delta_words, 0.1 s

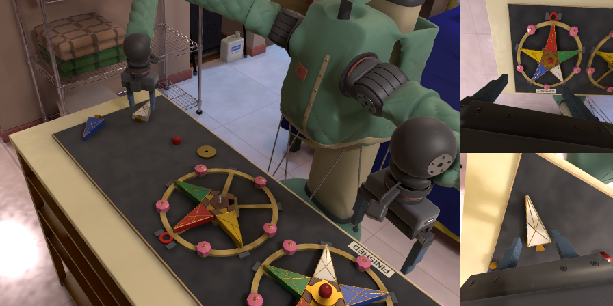R -250 787 1216, 0 100 0, 98 0 -21, 62. L 297 565 479, 0 100 0, -49 0 87, 110. Camera 842, 4 63 78, 100 -6 0

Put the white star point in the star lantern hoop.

R down 2 tipaway 0 L right 0
